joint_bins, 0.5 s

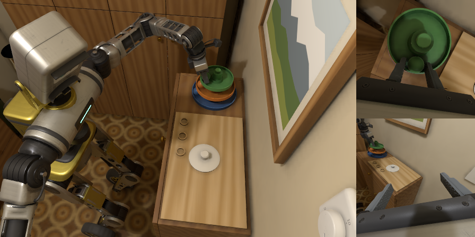R joints 10 60 52 110 117 -90 132, 353 -382 286, 66 71 -25, 73 -53 42, 110. L joints 85 73 -66 111 -100 99 56, 439 371 113, 29 11 -95, 36 -93 0, 44. Torso joints 383. Base. Camera 522 -406 881, -14 57 -81, 97 26 1

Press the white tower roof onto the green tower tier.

128 128 128 128 128 128 128 255 137 123 134 123 134 141 123 138 128 128 128 128
